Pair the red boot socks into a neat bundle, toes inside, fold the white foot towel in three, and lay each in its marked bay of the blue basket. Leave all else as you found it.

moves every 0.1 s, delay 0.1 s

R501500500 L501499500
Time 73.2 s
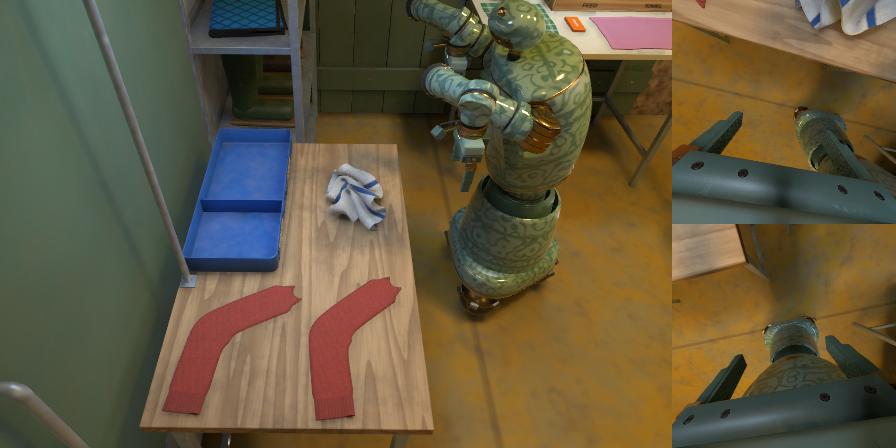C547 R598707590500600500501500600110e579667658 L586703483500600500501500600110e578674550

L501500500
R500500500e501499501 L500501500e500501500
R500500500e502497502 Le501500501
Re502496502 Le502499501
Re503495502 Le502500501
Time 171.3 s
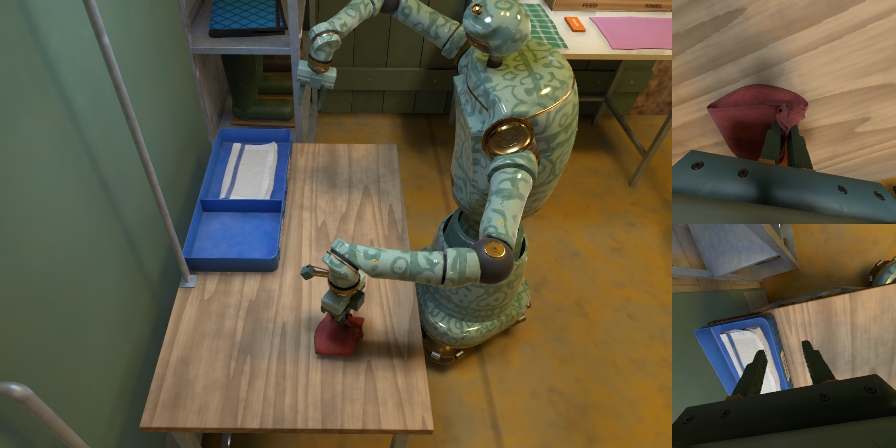C547 R485706571476597500597524498049e547647624 L510743403500600500557500582010e582687400

L491455512
L486455515
L478456522
L472459529
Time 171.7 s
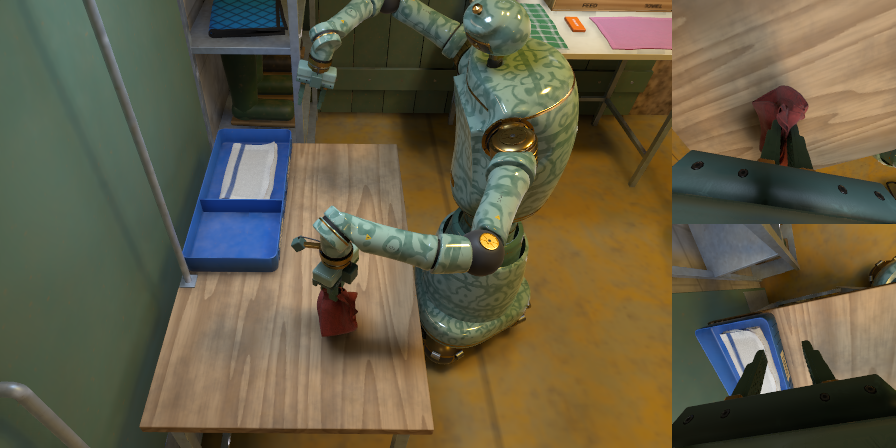C547 R485706571476597500597524498049e547646624 L504723408500600500557500582010e577683402

L467463534500499502500
L463468536500496504500
L457479538499492508500
L450490540498488512500
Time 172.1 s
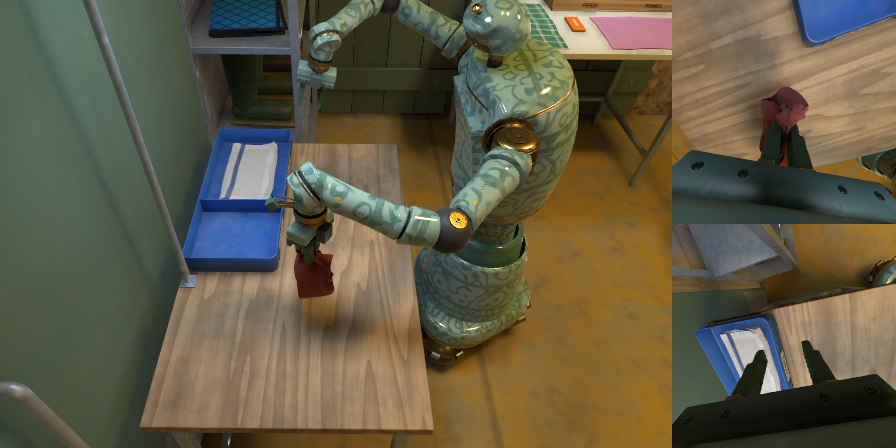C547 R485706571476597500597524498049e547647624 L492709421498600500555501584010e561677411

L446498540497485515500
L444501541497483517500
L444503540497483518500
L443503540497483518500e474500541
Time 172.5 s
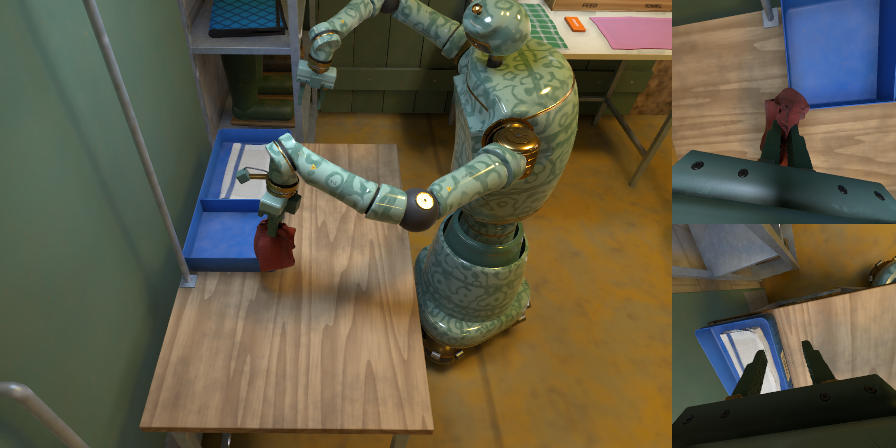C547 R485706571476597500597524498049e547647624 L467707441477597494531513594010e547676426

L446504538498484518500e476498542
L452507534498486516500
L467518523498490512500
L481528513498494507500
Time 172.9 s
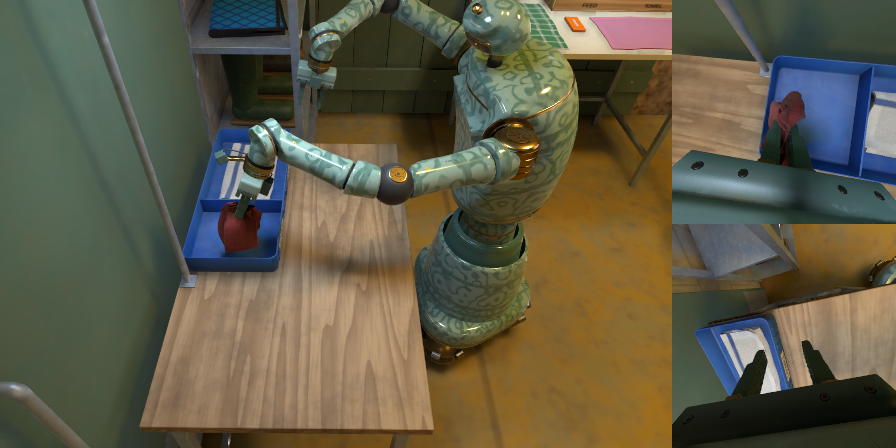C547 R485706571476597500597524498049e547646624 L447709456461591486509519598010e537676445

L492535504
L498537503500500502500
L501537508
L501533515
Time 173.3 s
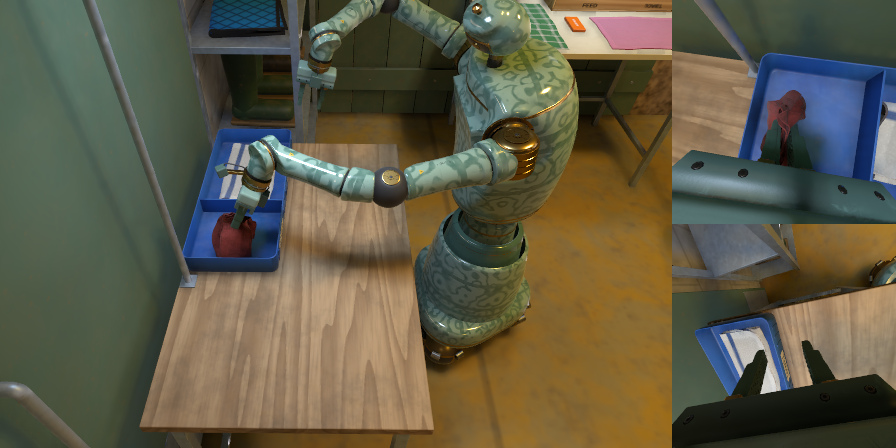C547 R485706571476597500597524498049e547647624 L442723460456588482502521598010e536683450

L501529521
L501526525
L501521524
L500517522
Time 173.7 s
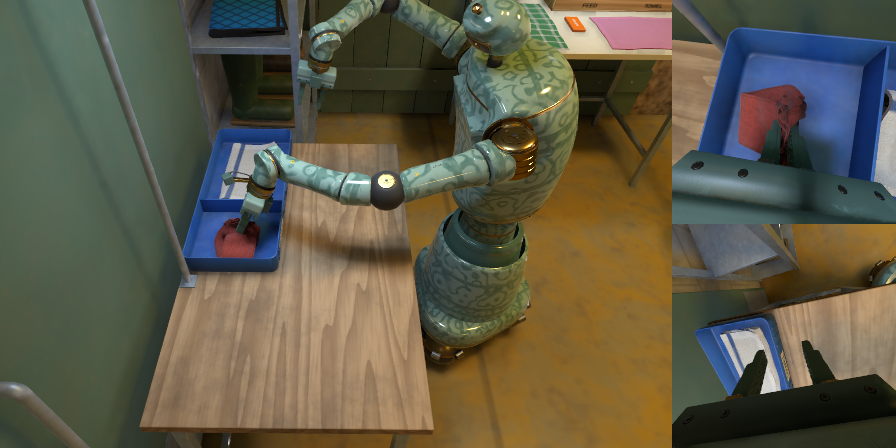C547 R485706571476597500597524498049e547647624 L442737470456588483503521598010e535689454

L500511515
L501507510
L501503505
hold
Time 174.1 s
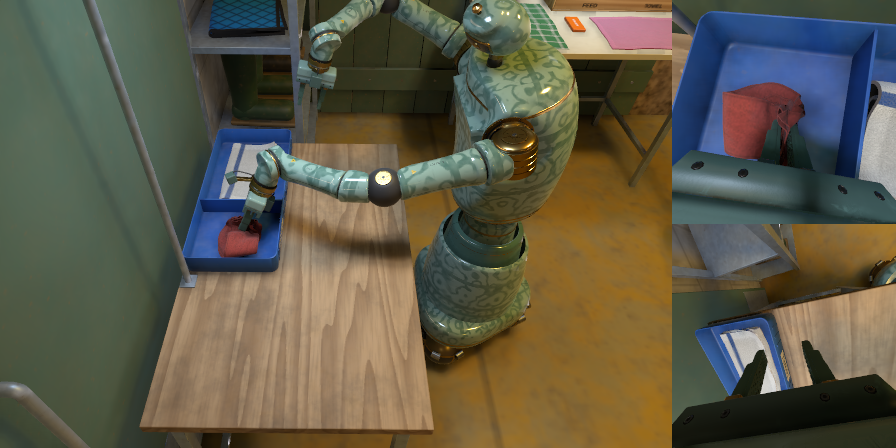C547 R485706571476597500597524498049e547646624 L442742476456588482502521598010e535691460

hold
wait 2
L500500503500499500510
L500499507500499500528
L501498509
